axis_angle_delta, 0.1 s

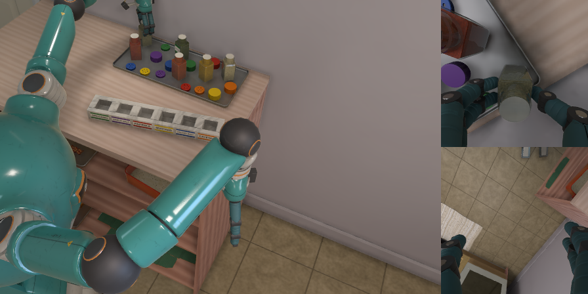R 510 -252 1150, 0 0 -100, 0 100 0, 126, tips 0 -75 146, 12 74 147, -12 74 147. L 404 719 954, 1 0 -100, -28 96 0, 38, tips 0 27 145, 12 -27 146, -12 -27 146. Base. Camera 332 -732 1947, 19 62 -76, 98 -20 8

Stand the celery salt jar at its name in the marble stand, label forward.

right position: 0.0 0.0 0.0
left position: 0.0 0.0 0.6; gripper: 2.3; thumb: 0.0 -2.1 -0.7; index: 0.0 1.6 -0.4; middle: 0.0 1.6 -0.4
base: 0.0 0.0 0.0
